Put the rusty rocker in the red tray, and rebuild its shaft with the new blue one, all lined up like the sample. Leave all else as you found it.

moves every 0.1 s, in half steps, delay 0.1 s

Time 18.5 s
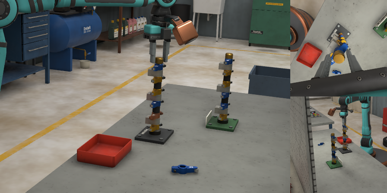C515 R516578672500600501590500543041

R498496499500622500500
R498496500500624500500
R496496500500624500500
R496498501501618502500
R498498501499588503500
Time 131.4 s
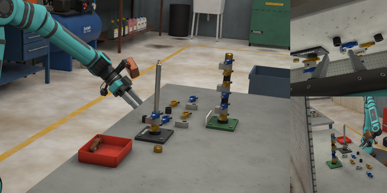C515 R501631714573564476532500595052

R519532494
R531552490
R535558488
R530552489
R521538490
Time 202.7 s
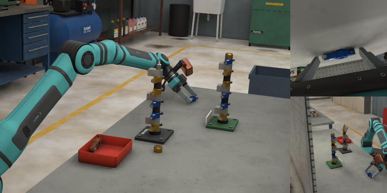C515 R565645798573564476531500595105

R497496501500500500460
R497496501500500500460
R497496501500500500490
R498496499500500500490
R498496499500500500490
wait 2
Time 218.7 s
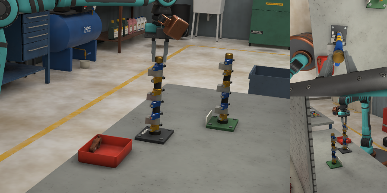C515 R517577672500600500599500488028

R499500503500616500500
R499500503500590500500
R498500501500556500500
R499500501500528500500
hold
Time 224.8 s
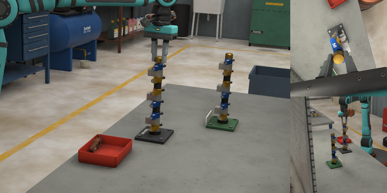C515 R517577672500600500419500559028

R497496500501622499500
R497496501501624498500
R497496501500624500500
R498496500500624500500
R498496500500624498500
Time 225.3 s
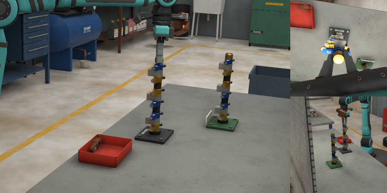C515 R517577672500600500506500600028

R498496501499624498500
R497496499500624500500
R497496500500624500500
R497494500500624500500
R497494501500624500500
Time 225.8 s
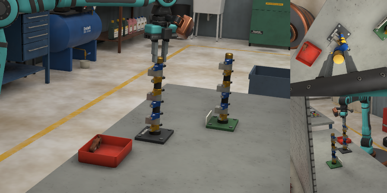C515 R517577672500600500588500548028

R496494499500624500500
R496494500500624500500
R496494500500622500500
R496494499500618500500
R497494499500590500500
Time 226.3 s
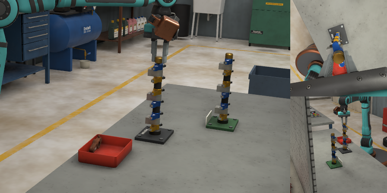C515 R517577672500600500587500451028

R497494500500558500500
R497494500500526500500
R497494500500510500500
hold
hold
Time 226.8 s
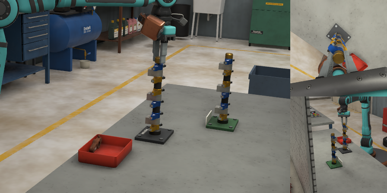C515 R517578672500600500557500418028

R497496501500500500513
R497496501500492500500
R496498499500456500500
R497500498500414500500
R498498499500386500500
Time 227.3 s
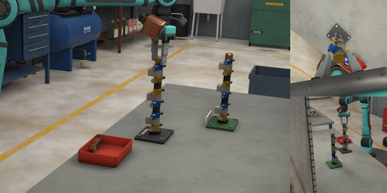C515 R517577672500600500564500423041

R497498500499376498500
R497498499499376498500
R496498499500376500500
R498496500500376500500
R498496500500376500500
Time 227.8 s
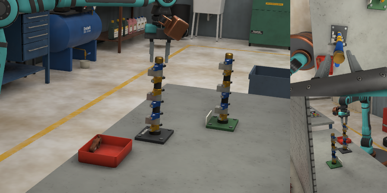C515 R517578672500600500600500510041

R498496499501376498500
R496498500501378498500
R496498499501378498500
R497498500500376500500
R497496499500376500500
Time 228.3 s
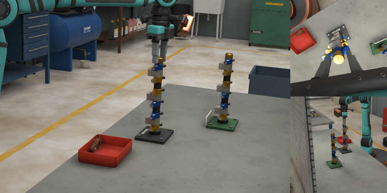C515 R517578672500600500545500589041

R498496501500376500500
R496496500500376500500
R496498499500376500500
R496498499500376500500
R498498499500378500500
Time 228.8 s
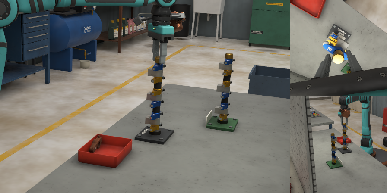C515 R517577672500600500448501585041

R499496499501378501500
R497496500501376502500
R497496499500376500500
R496498499498376500500
R496498500498376500500
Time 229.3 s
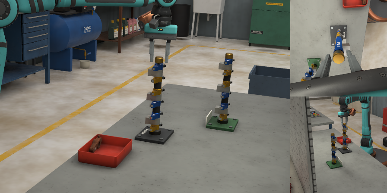C515 R517577672500600500400500501041

R498498500500376500500
R498496499500378500500
R498496499500378500500
R497496500499376501500
R497498499498382501500
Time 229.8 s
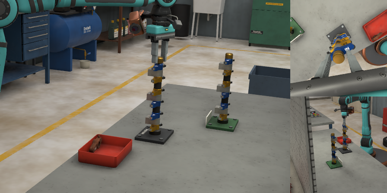C515 R517577672500600500445500416041

R496498500500410500500
R496498501500442498500
R496496500500472498500
hold
hold
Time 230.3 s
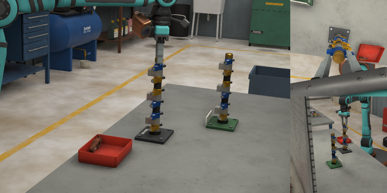C515 R517577672500600500508500400041

R498498500500502500460
hold
hold
hold
R498498500500508500500
R498498500500544500500
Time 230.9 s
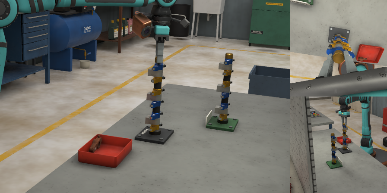C515 R517577672500600500508500400028

R498498500500586500500
R498498500500614500500
R498498500500624500500
R497498499500624500500
R497498499500624500500
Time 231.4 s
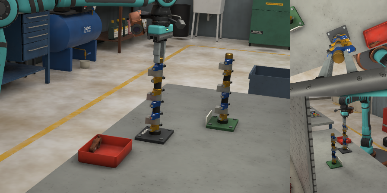C515 R517577672500600500445500416028

R497498500500624500500
R497498501500624500500
R498498499500624500500
R496496499500624500500
R496496500500624500500
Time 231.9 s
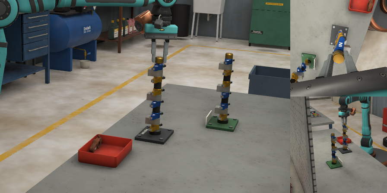C515 R517578672500600500400500502028

R496496499500624500500
R497496499502622499500
R497496500502622499500
R496496499500624500500
R496496500500624500500
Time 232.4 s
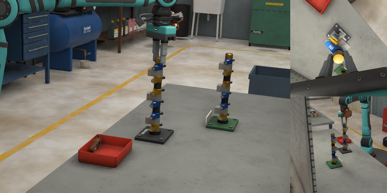C515 R517578672500600500448500585028

R496496501501624498500
R496496499500624498500
R496496500500624500500
R496496501500624500500
R496496500500624500500
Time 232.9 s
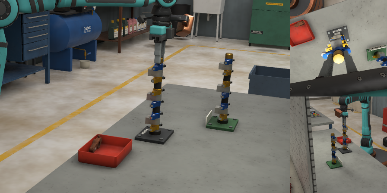C515 R517578672500600500545500589028

R496496501500624500500
R497496500500624500500
R497496501500624500500
R496496501500622500500
R496496502500622500500
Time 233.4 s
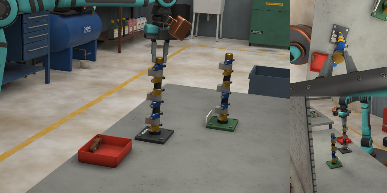C515 R517578672500600500600500509028

R496496500500624500500
R496496501500618500500
R498496501500590500500
R497496500500558500500
R497494500500528500500
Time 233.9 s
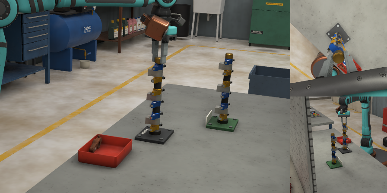C515 R517578672500600500567500425028

hold
hold
hold
R497496501500500500513
R497498501500492500500
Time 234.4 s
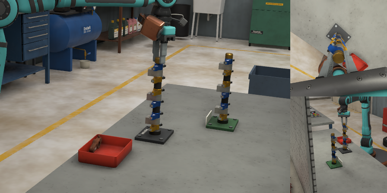C515 R517578672500600500557500418028

R497498501500454500500
R498498499500412500500
R497498500500386500500
R497498500500378500500
R497498499499376498500
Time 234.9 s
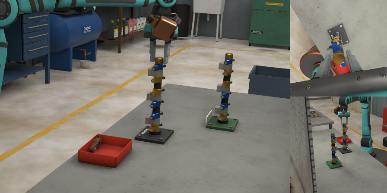C515 R517578672499600500592501460041

R497496499499376498500
R496496498500376498500
R496496500500376500500
R496498499500376500500
R497498501500376500500
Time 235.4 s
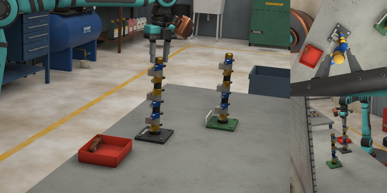C515 R517578672500600500582500557041

R497498500501376498500
R497496500502378499500
R497496499500378500500
R498496499500376500500
R498498500500376500500
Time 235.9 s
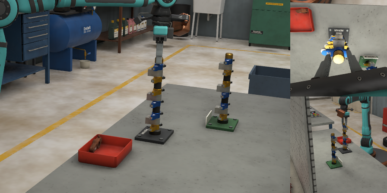C515 R517578672500600500496500600041

R496498499500376500500
R496498499500376500500
R497496498500376500500
R497496500501378501500
R497496500501378502500
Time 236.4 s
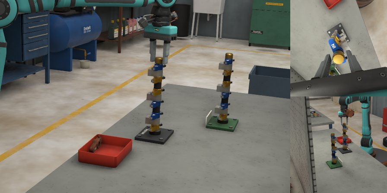C515 R517578672501600500413501549041

R498498501500376500500
R498498498498376500500
R496498500498376500500
R498498500500376500500
R498496499500376500500
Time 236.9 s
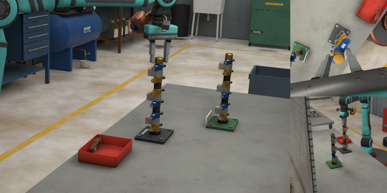C515 R517578672500600500412500453041

R498496499500378500500
R497496500500378500500
R496498501498382501500
R496498500498408501500
R496498501500442500500
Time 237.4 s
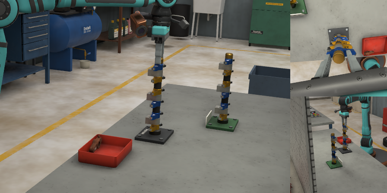C515 R517578672500600500490500400041

R498496500500474498500
hold
hold
R496498500500500500460
hold
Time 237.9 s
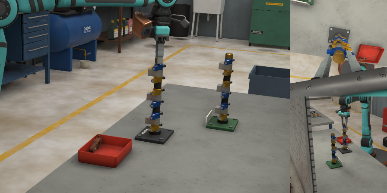C515 R517578672500600500508500400041

hold
hold
R498498500500508500500
R498498500500546500500
R498498500500588500500
R498498500500614500500
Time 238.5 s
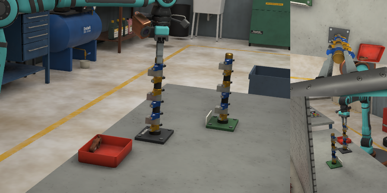C515 R517578672500600500499500400028

R496498501500622500500
R497498499500622500500
R497498499500624500500
R497498500500624500500
R497496501500624500500
